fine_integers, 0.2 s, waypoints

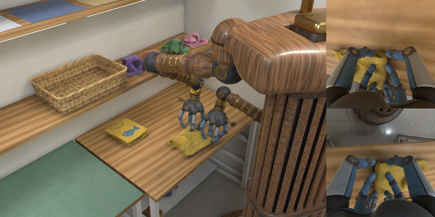R 454 106 32, -7 24 -97, 30 93 21, 50, tips 0 -35 179, 35 0 179, 0 35 179, -35 0 179. L 591 179 33, -17 19 -97, 94 -26 -21, 50, tips 0 35 179, 35 0 179, 0 -35 179, -34 0 179. Base. Camera -841 788 1196, 80 -24 -55, -31 -95 -3
45374,10644,3249,-4542,-29843,-3444,4988,0,-3483,17880,3502,-1,17871,1,3465,17879,-3466,7,17899,59133,17949,3283,-23104,-17325,288,4999,0,3475,17868,3497,-8,17861,32,-3484,17868,-3447,17,17910,0,0,0

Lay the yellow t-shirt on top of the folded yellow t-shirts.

45245,10693,2477,-4544,-29853,-3464,5001,0,-3492,17880,3513,-2,17867,1,3476,17875,-3495,7,17898,59136,18057,2485,-23122,-17332,263,5014,0,3485,17868,3508,-7,17857,31,-3497,17865,-3460,16,17907,-3,-27,-3
